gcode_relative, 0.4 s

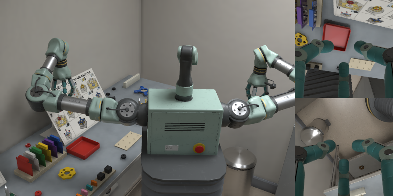R 332 -391 270, 0 0 -100, 0 100 0, 30, tips 0 -23 147, 20 11 146, -20 12 146. L 333 547 292, 0 -1 -100, 98 21 0, 38, tips 0 27 147, 23 -13 147, -23 -14 147. Base. Camera -1046 143 1004, 88 0 -47, 0 -100 1

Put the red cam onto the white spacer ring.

T2 G91 G1 X-10.2 Y51.5 Z1.1 A-0.9 B-0.5 C20.6 S37.1
